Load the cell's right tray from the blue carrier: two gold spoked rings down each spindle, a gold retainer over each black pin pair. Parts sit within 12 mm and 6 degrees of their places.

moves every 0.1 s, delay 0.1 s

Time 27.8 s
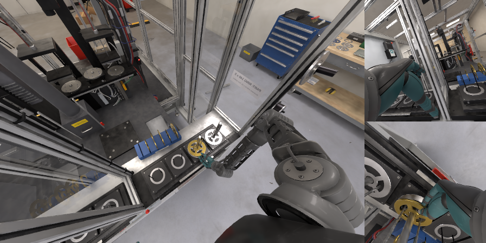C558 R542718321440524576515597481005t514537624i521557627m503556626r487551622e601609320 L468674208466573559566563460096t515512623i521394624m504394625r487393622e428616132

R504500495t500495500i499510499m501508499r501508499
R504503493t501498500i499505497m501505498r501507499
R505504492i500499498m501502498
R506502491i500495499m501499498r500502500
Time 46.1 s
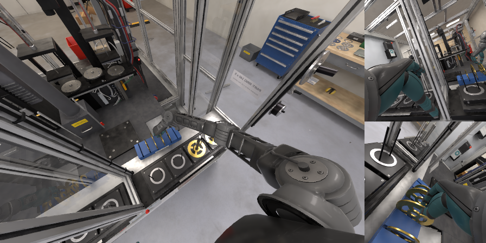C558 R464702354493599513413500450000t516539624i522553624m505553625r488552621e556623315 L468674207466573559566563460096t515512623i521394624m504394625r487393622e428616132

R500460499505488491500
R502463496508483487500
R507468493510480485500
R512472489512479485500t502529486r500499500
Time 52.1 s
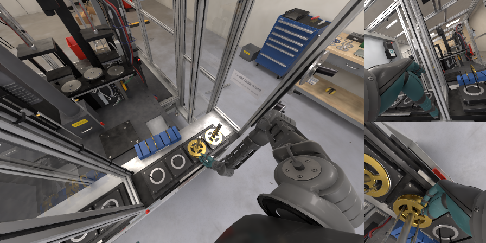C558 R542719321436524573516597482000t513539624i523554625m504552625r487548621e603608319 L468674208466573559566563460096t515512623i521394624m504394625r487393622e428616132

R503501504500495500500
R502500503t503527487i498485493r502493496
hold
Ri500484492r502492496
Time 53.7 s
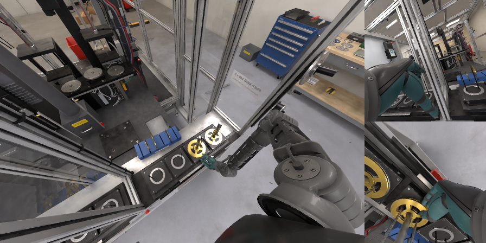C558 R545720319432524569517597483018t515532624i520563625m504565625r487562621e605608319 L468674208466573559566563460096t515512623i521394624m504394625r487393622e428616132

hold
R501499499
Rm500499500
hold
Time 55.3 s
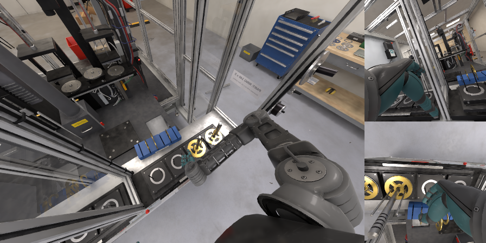C558 R510681312494539592482590461032t515524624i521570625m504570625r487571621e586613323 L468674208466573559566563460096t515512623i521394624m504394625r487393622e429616132

R442490526483522508500
R443494528481521510500
R446497530480519512500
R449501530479517514500
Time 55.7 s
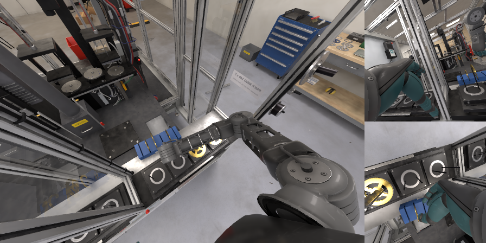C558 R486676322517561577457575450032t515524624i521570625m504570625r487571621e570615323 L468674208466573559566563460096t515512623i521394624m504394625r487393622e429616132

R453506530479515517500
R458510530480514519500
R464516528481512520500
R470523526481510522500
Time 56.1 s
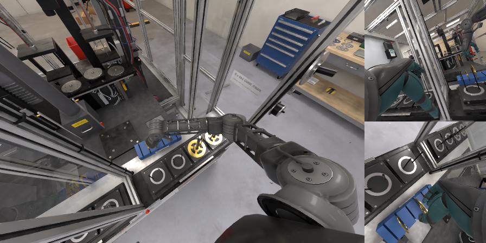C558 R465679334516585550430545445032t515524624i521570625m504570625r487571621e561617322 L468674208466573559566563460096t515512623i521394624m504394625r487393622e429616132

R477528523483508522500
R485530520487507520500
R492525514492505514500
R497516507497502507500
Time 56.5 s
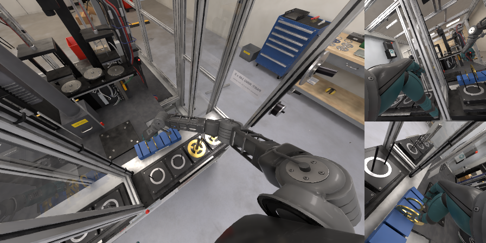C558 R453689343493597525414506449032t515524624i521570625m504570625r487571621e558622317 L468674208466573559566563460096t515512623i521394624m504394625r487393622e429616132

R499507502500500502500
hold
hold
hold
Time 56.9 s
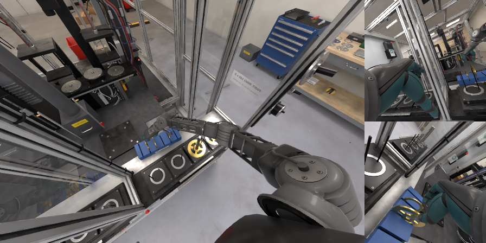C558 R452694344487597522413500451032t515524624i521570625m504570625r487571621e557624315 L468674208466573559566563460096t515512623i521394624m504394625r487393622e429616132

R499510503t500505500i500496500m500495500r500495500
R498520505
R497522504t500505500i500496500
R498519504t500504500i500496500m500495500r500495500
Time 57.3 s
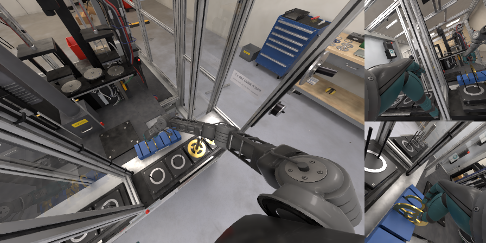C558 R452699345487597522413500450024t515528624i521567625m504566625r487567621e555624314 L468674208466573559566563460096t515512623i521394624m504394625r487393622e429616132

R498514504t500504500i500496500m500495500r500495500
R499510502i500496500m500495500
Rt500504500i500496500m500495500r500495500
Rt500504500i500496500m500495500r500495500
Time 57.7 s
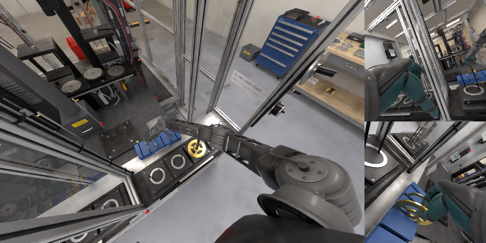C558 R451704347487597522413500450015t515532624i521562625m504561625r487562621e550625311 L468674208466573559566563460096t515512623i521394624m504394625r487393622e429616132

R500500501t500504500i500496500m500495500r500495500
Rt500504500i500495500m500495500r500495500
R500500500t500504500i500495500m500495500r500495500
Rt500504500i500495500m500495500r500495500
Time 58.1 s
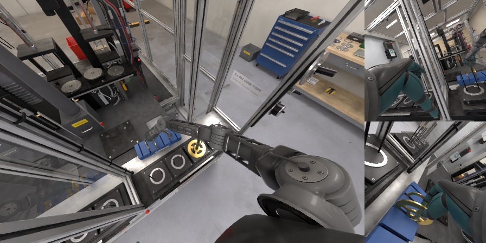C558 R451705347487597522413500450005t515536624i521557625m504555625r487556622e550625311 L468674208466573559566563460096t515512623i521394624m504394625r487393622e429616132

Rt500499500i500495500m500500499
Rt500502499i500499500m500499499r501495500
Rt501514495i499494497m501496498
Rt503527489i499489494m501492497r501496499
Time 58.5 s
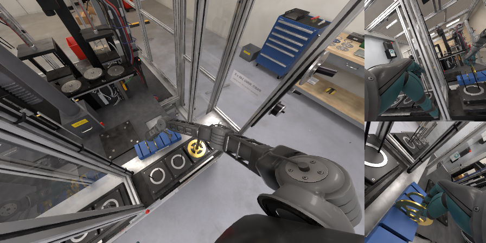C558 R451704347487597522413500450003t515536625i521553626m504554625r487551622e550625311 L468674208466573559566563460096t515512623i521394624m504394625r487393622e429616132

Rt504533484i499484492m501490495r501495497
Ri499485493r501494497
R500498500
R500486500r501496498
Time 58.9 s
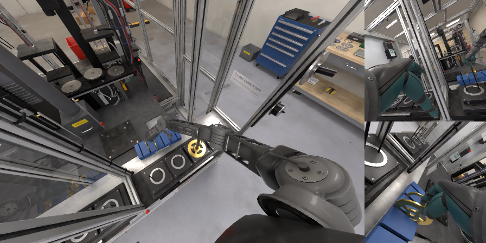C558 R451704347487597523413500450000t517538624i525552625m505552625r488550621e550625311 L468674208466573559566563460096t515512623i521394624m504394625r487393622e429616132

R501470500500500499500
R505455502502496494500m500490495
R512449502504491487500e510477524
R525453503506487482500t502530485i497483492r500499500e510473526
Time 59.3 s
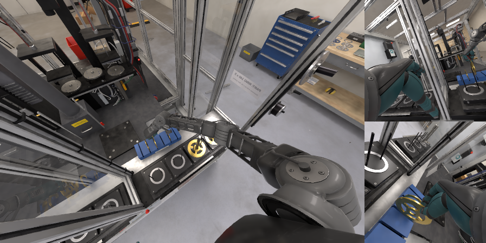C558 R453691347492597524416506447000t517539624i523553625m504552625r488548620e554622316 L468674208466573559566563460096t515512623i521394624m504394625r487393622e428616132

R539461503509485478500
R547468503512485477500
R549472503513485478500
R552476503515485479500
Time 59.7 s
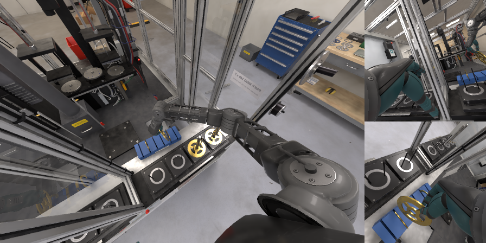C558 R471675348515591539435539434000t516539624i520554625m504552625r488547620e561612325 L468674208466573559566563460096t515512623i521394624m504394625r487393622e428616132

R554478503517485480500
R555480503519485481500
R555481504520486483500m501490494r499502501
R556482503521487484500
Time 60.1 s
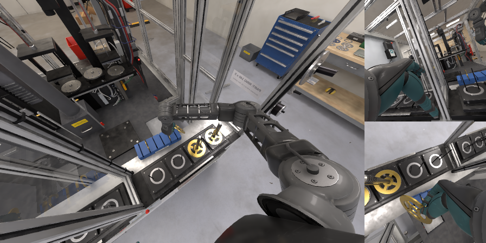C558 R494666350526571565465570437000t516539624i520554625m504552625r488546620e573604330 L468674208466573559566563460096t515512623i521394624m504394625r487393622e428616132

R558483503521487485500
R558484503522487486500
R559486502523487488500t501530485m501491495r501497499
R559489501524487490500
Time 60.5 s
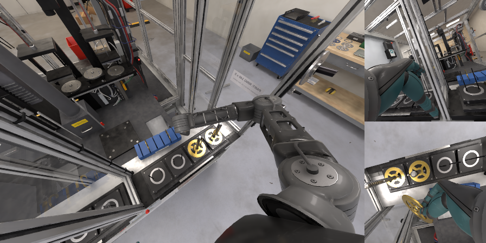C558 R519658352523542588492591459000t517539624i520554625m504551625r487548621e590597331 L468674208466573559566563460096t515512623i521394624m504394625r487393622e428616132

R560494500524488491500
R561501496523489492500
R560508493523489493500
R558515489524489495500
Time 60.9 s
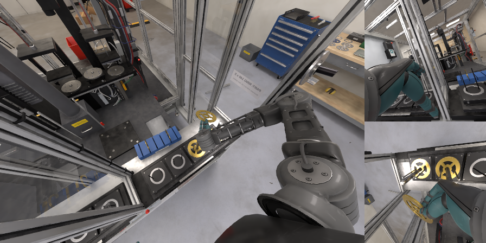C558 R545655352509508599509599492000t517538624i520554625m505552625r488546620e610588325 L468674208466573559566563460096t515512623i521394624m504394625r487393622e428616132

R554520487523489496500
R545521488519491497500
R534520492515493498500
R519513496509496499500
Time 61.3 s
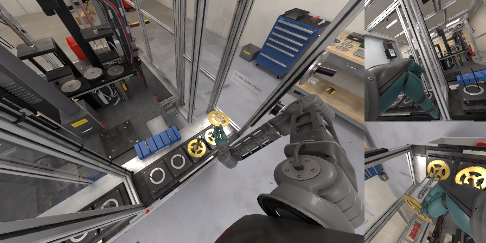C558 R566663346494478597513597522000t517538624i520554625m505552625r488546620e619587319 L468674208466573559566563460096t515512623i521394624m504394625r487393622e428616132

R508505498t499530485
R502501500
R501500501501501500500
hold
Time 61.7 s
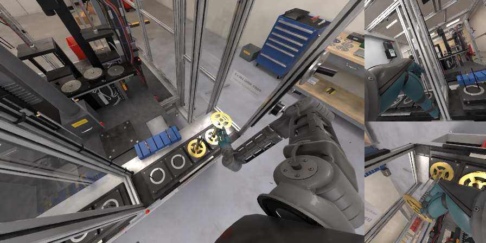C558 R569665345491474596513595527000t517538624i520554625m505552625r488546620e619589318 L468674208466573559566563460096t515512623i521394624m504394625r487393622e428616132

hold
hold
hold
hold
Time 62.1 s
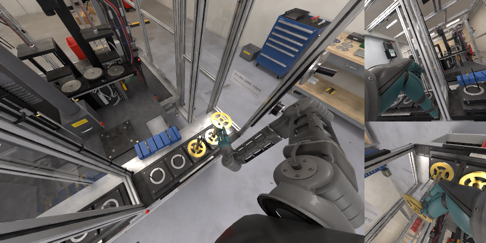C558 R569665345492474596513595527000t517538624i520554625m505552625r488546620e619589318 L468674208466573559566563460096t515512623i521394624m504394625r487393622e428616132

R500498501
hold
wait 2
R500503499503500498500
R500508497505500496500
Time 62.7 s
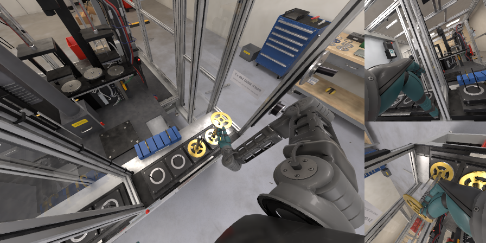C558 R569665346492474596513595527000t517538624i520554625m505552625r488546620e619589318 L468674208466573559566563460096t515512623i521394624m504394625r487393622e428616132

R500510496506500495500t498530485r499500500
R500509496505500496500
R500512498503500497500e489513502
R500517499
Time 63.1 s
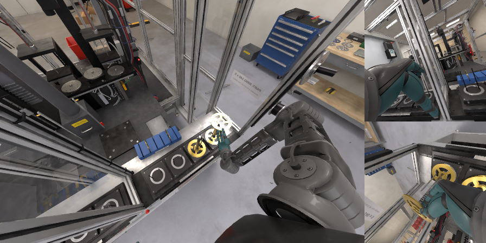C558 R569669344490468594519592533000t516538624i520554625m505552625r488546620e616595318 L468674208466573559566563460096t515512623i521394624m504394625r487393622e428616132

R499524501
R500532500501501500500
R500541500
R500547500
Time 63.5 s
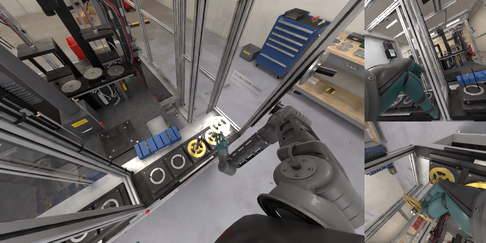C558 R569680344490467594521592534000t516538624i520554625m505552625r487546620e611603318 L468674208466573559566563460096t515512623i521394624m504394625r487393622e429616132

R500550500
R500548500499500500500
R500539500495500501500
R500528500491501502500
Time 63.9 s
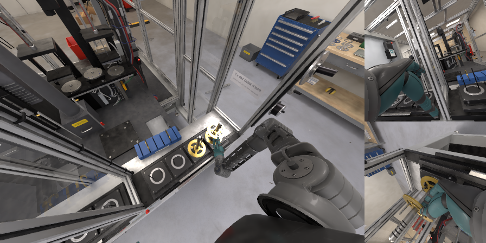C558 R569701344490467594521592534000t516538624i520554625m505552625r487546620e602617313 L468674208466573559566563460096t515512623i521394624m504394625r487393622e429616132

R500517501487501503500t497530485r501500500
R500509501484500504500e508484511
R500504501484500504500
R500503502484500504500
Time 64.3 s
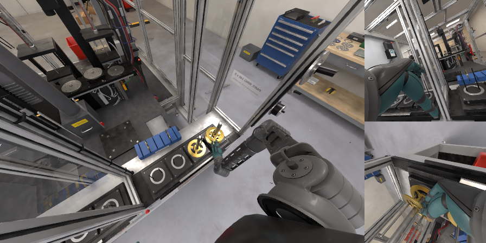C558 R569711343492485599517597516000t515538624i520554625m505552625r488547621e602616314 L468674208466573559566563460096t515512623i521394624m504394625r487393622e428616132

R500504501483500504500
R500505501483500504500
R500505500484500504500
R500505501483499504500
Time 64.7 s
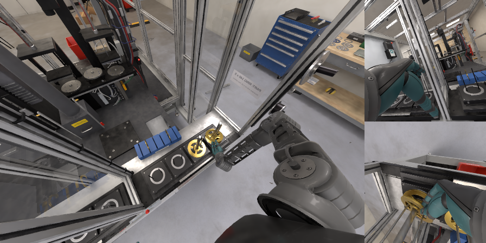C558 R569713344492510599511599490000t515539624i520554625m505552625r488548621e607607317 L468674208466573559566563460096t515512623i521394624m504394625r487393622e428616132

R500505502483499504500t499529486i500483492r500497499
R500505503484500504500
R500503502490500503500m500489494r501495498
R500501501
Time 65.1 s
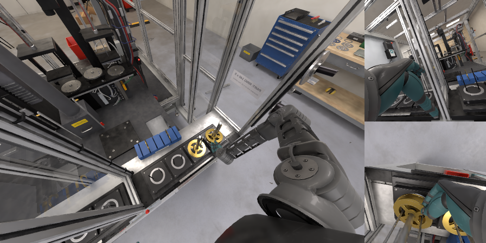C558 R569717344491534594505594466000t514540623i519554625m505553626r487549622e611600319 L468674208466573559566563460096t515512623i521394624m504394625r487393622e428616132

Rt501527487i501482491m500487493r502494497
hold
R501499500499501500500
Ri501481491m503489494r501496498
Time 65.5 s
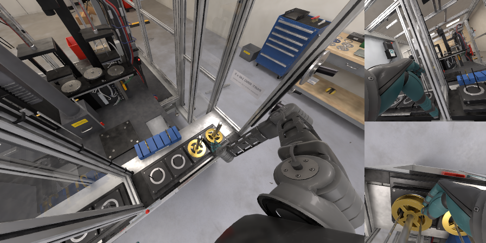C558 R569717344490536593504593464000t513540623i518554625m502553626r488548621e612599320 L468674208466573559566563460096t515512623i521394624m504394625r487393622e428616132

R501500500500499500500
R503500500500496500500
R504500500500495500500i497487494m501487492
Ri496489495
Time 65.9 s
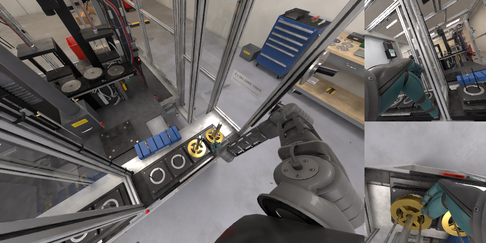C558 R569717344488537592505593463000t514540624i524553625m505553626r488549622e612598320 L468674208466573559566563460096t515512623i521394624m504394625r487393622e428616132

hold
Ri497485493m498486491
hold
Rt500514495i499492497m498491495r500497499
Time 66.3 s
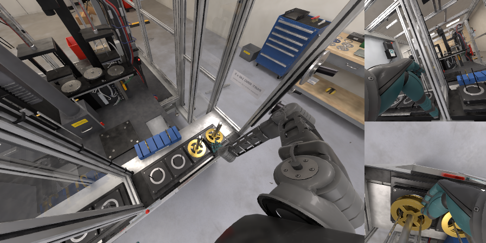C558 R570717344486537592506593463000t514540623i522554625m508554626r488549621e613598319 L468674208466573559566563460096t515512623i521394624m504394625r487393622e428616132

R501500500t500501500i501500500m499500500r500501500
R501500499t500498500i502503500m500502500r500503500
R501499499t500496500i501504500m501504500r500504500
R501498497t500493500i500506500m500507500r500511500
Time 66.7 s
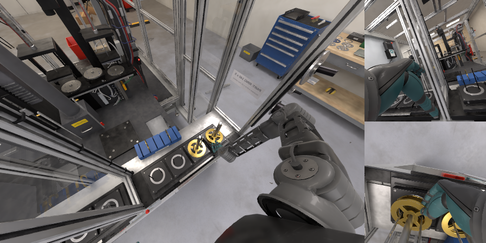C558 R570718344486537592506593463004t515538624i522557626m508556626r487551621e613598319 L468674208466573559566563460096t515512623i521394624m504394625r487393622e428616132

R501498495i499505500m498506499r500508499
R502499493i499503499m496504498r500509500
R503500492i499501499
R503500490i499499499m496499499
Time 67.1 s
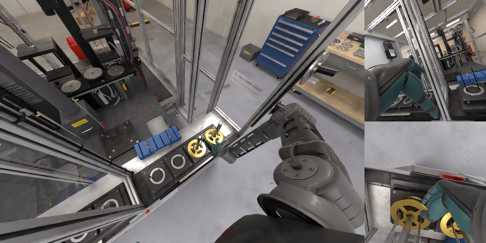C558 R571717341486537592505593463018t515532624i522565626m506564625r487561621e613598319 L468674208466573559566563460096t515512623i521394624m504394625r487393622e428616132

R504498488i499498500m498498500
R503498489m500498500
R502499494
Ri500499500m501499500
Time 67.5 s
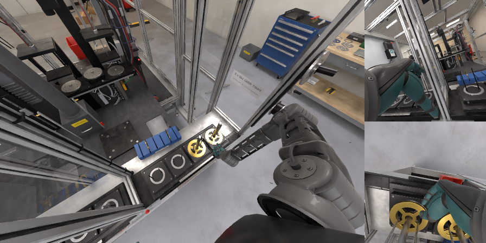C558 R572717337486537592505593463016t515532624i521563625m504563625r487563621e614598318 L468674208466573559566563460096t515512623i521394624m504394625r487393622e428616132

R500500500
hold
R498493498501502499500t500491500i500508500m500508500r500508500
R493482494504505496500
R483472489507508494500r500507500
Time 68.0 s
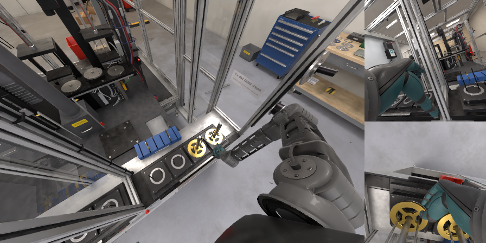C558 R572715337487537592506593464018t515530624i521563625m504563625r487564621e614598318 L468674208466573559566563460096t515512623i521394624m504394625r487393622e428616132

R470467483508512493500
R462464479506515492500e474519506
R457463477503516492500
R455463480500517494500
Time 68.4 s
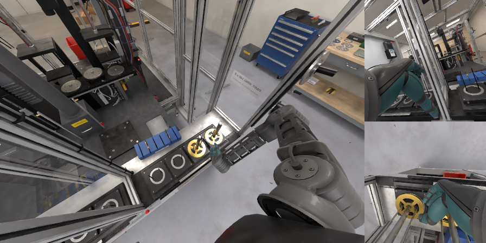C558 R561702330506529596510595471032t515523624i521570625m504570625r487571621e609602320 L468674208466573559566563460096t515512623i521394624m504394625r487393622e428616132

R453465483497518496500
R449466488495518499500
R447467492492518501500
R446470499490518504500
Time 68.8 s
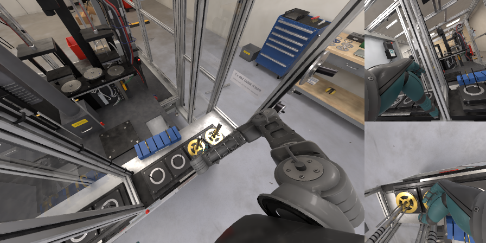C558 R542687323531531590508593465032t515523624i521570625m504570625r487571621e594610322 L468674208466573559566563460096t515512623i521394624m504394625r487393622e428616132

R444473505489518508500
R444479512487519511500
R444487519486519514500
R448496526486518517500
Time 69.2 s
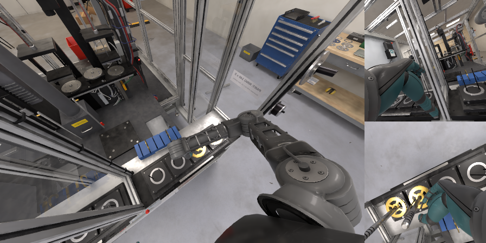C558 R519676323549550571486585450033t515523624i521570625m504570625r487571621e579613324 L468674208466573559566563460096t515512623i521394624m504394625r487393622e429616132

R454506530487516520500
R462514532488515522500
R468520533488513523500
R473523533489512525500
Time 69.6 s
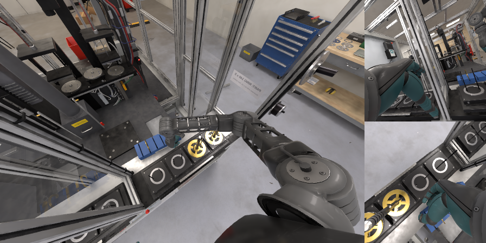C558 R498678334547576546451565442033t515523624i521570625m504570625r487571621e573614324 L468674208466573559566563460096t515512623i521394624m504394625r487393622e429616132

R478525532491511526500
R481526531493509527500
R482527530494507528500
R485528527495506527500
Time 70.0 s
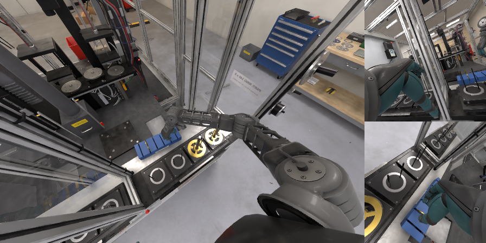C558 R486689347520594527423532445033t515523624i521570625m504570625r487571621e576618321 L468674208466573559566563460096t515512623i521394624m504394625r487393622e428616132

R489529522497505523500
R494525515499503516500
R498515508501501508500
R500507504
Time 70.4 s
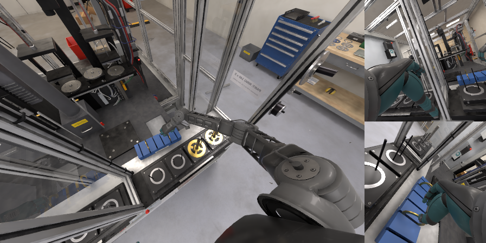C558 R480700356490598520413501451033t515523624i521570625m504570625r487571621e575624316 L468674208466573559566563460096t515512623i521394624m504394625r487393622e428616132

hold
hold
hold
hold
hold
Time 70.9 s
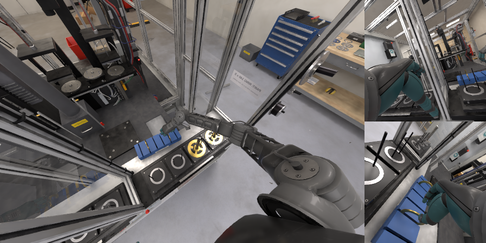C558 R479702357488597521413500451033t515523624i521570625m504570625r487571621e575625315 L468674208466573559566563460096t515512623i521394624m504394625r487393622e428616132

hold
R500500499
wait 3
R499510501t500504500i500496500m500496500r500495500
R498520502
R497522502i500496500m500496500r500495500
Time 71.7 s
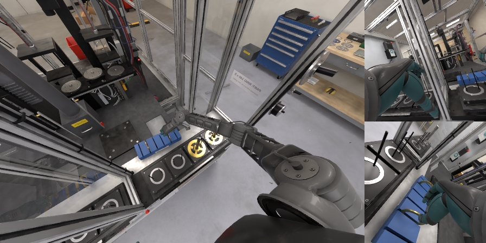C558 R479703357488597521413500451031t515523624i521569625m504569625r487570621e574625315 L468674208466573559566563460096t515512623i521394624m504394625r487393622e428616132

R498519504t500503500i500495500m500496500r500495500
R499514504m500496500r500495500
R499509502t500503500i500495500m500496500r500495500
R499504501500500500500i500495500m500496500r500495500
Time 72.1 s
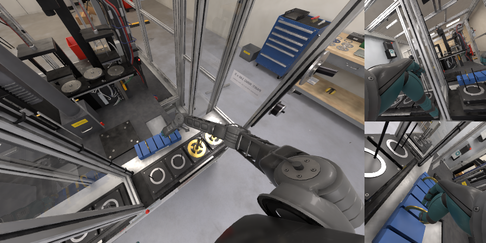C558 R479711358488597521413500451021t515528624i521563625m504564625r487563622e567627313 L468674208466573559566563460096t515512623i521394624m504394625r487393622e428616132

Rt500503500i500495500m500496500r500495500
Rt500503500i500495500m500496500r500495500
Rt500503500i500495500m500496500r500495500
Rt500504500i500495500m500496500r500495500
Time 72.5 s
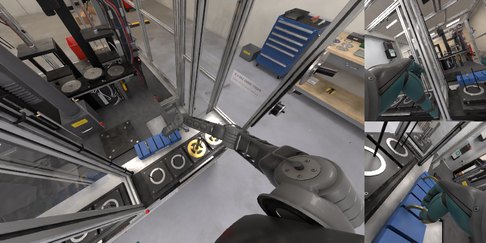C558 R478712359488597521413500451013t515531624i521558625m504559625r487557622e566627313 L468674208466573559566563460096t515512623i521394624m504394625r487393622e428616132

Ri500495500m500496500r500495500
Rt500498500i500495500m500496500
Rm500495500
Rt501505499i500496498m500499499
